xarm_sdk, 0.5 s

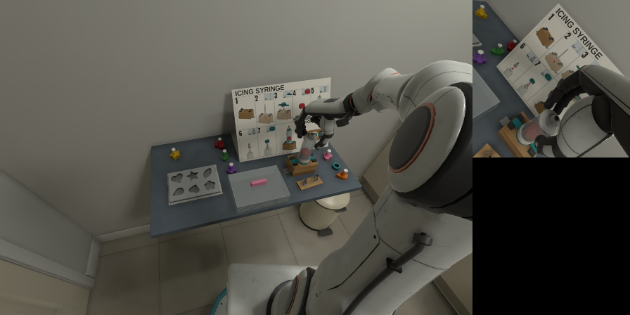R 580 -94 175, 0 0 -100, 81 59 0, 52, tips 22 30 177, 33 103 178, 9 103 178, -14 57 94, -31 55 85. Base. Head 2 50. Camera 18 158 719, 65 2 -76, 3 -100 0
arm.set_servo_cartesian([580.2, -94.4, 175.5, 180.0, 0.3, 126.0])
arm.set_gripper_position(326)
arm.move_thumb(21.6, 29.8, 176.7)
arm.move_index(33.2, 103.5, 177.7)
arm.move_middle(8.5, 103.1, 178.0)
arm.move_ring(-13.8, 57.2, 94.1)
arm.move_little(-30.6, 55.1, 84.8)
base.move(0.0, 0.0, 0.0)
head.move(1.7, 49.5)

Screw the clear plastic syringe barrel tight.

arm.set_servo_cartesian([580.2, -93.6, 174.1, 179.9, -0.5, 174.1])
arm.move_thumb(21.7, 29.4, 176.7)
arm.move_ring(-13.8, 57.3, 94.1)
arm.move_little(-30.3, 55.1, 84.9)
